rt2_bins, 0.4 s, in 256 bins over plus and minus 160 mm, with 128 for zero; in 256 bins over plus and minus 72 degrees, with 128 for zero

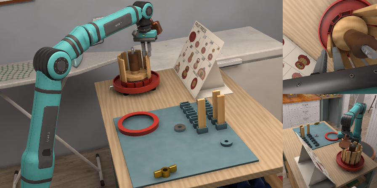R 639 510 185, 0 0 -100, -91 42 0, 15. Base. Camera 486 -1265 820, 5 90 -43, 99 -11 -11

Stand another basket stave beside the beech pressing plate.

0 143 74 141 128 128 114 217 128 128 128
